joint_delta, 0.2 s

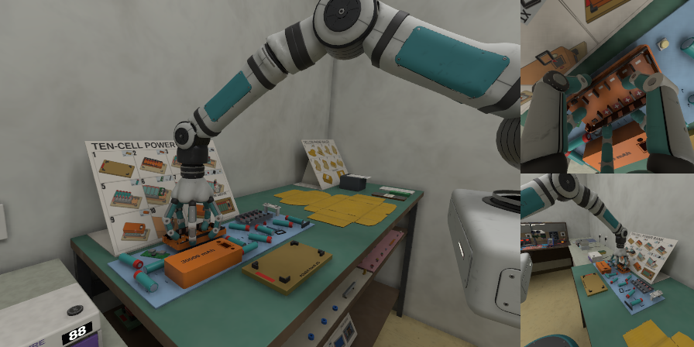R joints -7 52 74 0 53 -165, 710 80 37, 0 0 -100, -99 14 0, 83, tips 0 -51 147, 45 -14 146, 28 39 146, -29 39 146, -41 -14 146. Torso joints 647. Base. Camera 221 526 305, 53 -83 -16, -84 -54 3

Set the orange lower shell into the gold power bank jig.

R502450541499510594483t500506499i497500500m497495500r503496500l501500500 B500500500
